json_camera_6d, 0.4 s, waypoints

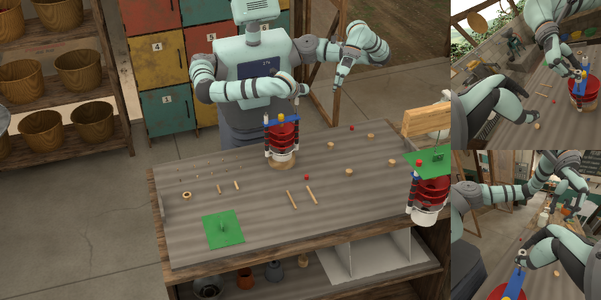R 267 -200 1825, -8 29 95, 97 -21 14, 4, tips 13 27 105, 13 50 105, 5 37 56. L 399 -232 1776, -17 72 67, 30 -60 74, 20, tips 12 -17 104, 13 -62 105, 6 -37 62. Base. Camera 1306, -8 -78 -62
{"right": {"position": [0.267, -0.200, 1.825], "rotation": [-0.239, -0.934, 0.264, 0.968, -0.208, 0.141], "gripper": 0.004, "thumb": [0.013, 0.027, 0.105], "index": [0.013, 0.050, 0.105], "middle": [0.005, 0.037, 0.056]}, "left": {"position": [0.399, -0.232, 1.776], "rotation": [-0.936, -0.331, 0.115, 0.305, -0.605, 0.736], "gripper": 0.020, "thumb": [0.012, -0.017, 0.104], "index": [0.013, -0.062, 0.105], "middle": [0.006, -0.037, 0.062]}, "base": [0.000, 0.000, 0.000]}

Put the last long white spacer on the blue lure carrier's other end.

{"right": {"position": [0.269, -0.192, 1.830], "rotation": [-0.239, -0.934, 0.264, 0.968, -0.207, 0.141], "gripper": 0.000, "thumb": [0.014, 0.032, 0.103], "index": [0.014, 0.045, 0.104], "middle": [0.005, 0.037, 0.057]}, "left": {"position": [0.399, -0.232, 1.776], "rotation": [-0.937, -0.331, 0.116, 0.305, -0.605, 0.736], "gripper": 0.020, "thumb": [0.013, -0.017, 0.104], "index": [0.013, -0.062, 0.105], "middle": [0.006, -0.037, 0.062]}, "base": [0.000, 0.000, 0.000]}
